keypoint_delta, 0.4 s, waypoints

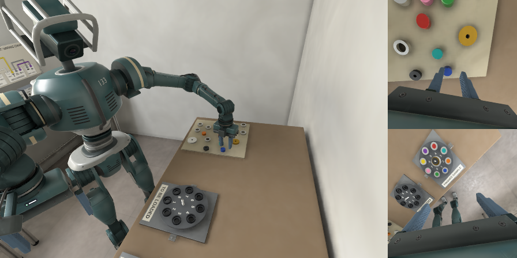R -318 377 229, 0 100 0, -78 0 -62, 110. L 103 635 771, 0 100 -1, 83 -1 -56, 37. Base. Camera 1542, -5 56 82, 100 9 0

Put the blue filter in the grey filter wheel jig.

R500500500 L488517501499500500499500500 B500500500
